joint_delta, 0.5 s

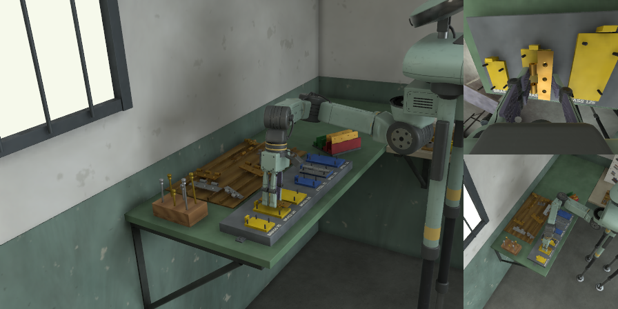R joints 11 94 -75 115 -82 92 -74, 516 357 67, -1 17 -98, 0 -98 -17, 39. Torso joints 618. Base. Camera -169 1510 768, 54 -75 -38, -83 -56 -6

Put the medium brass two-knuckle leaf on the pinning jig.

R503490485507485490500490 B500500500
